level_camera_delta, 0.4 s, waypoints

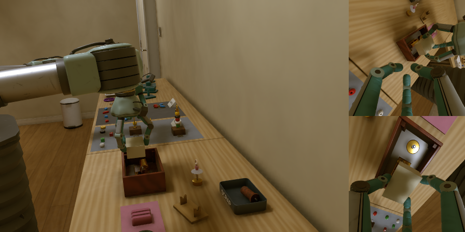R -154 338 899, 0 100 0, -99 0 -17, 65, tips 0 -45 147, 33 20 146, -33 20 146. L -160 295 1073, 12 74 -66, 14 -67 -73, 20, tips 0 18 147, 16 -9 146, -16 -9 147. Camera 453, -2 28 96, 100 6 0

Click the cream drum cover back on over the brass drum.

R511504502500500499485t500512498i496492498m504491498 L500500500500500500501t500500500i500500500m500500500
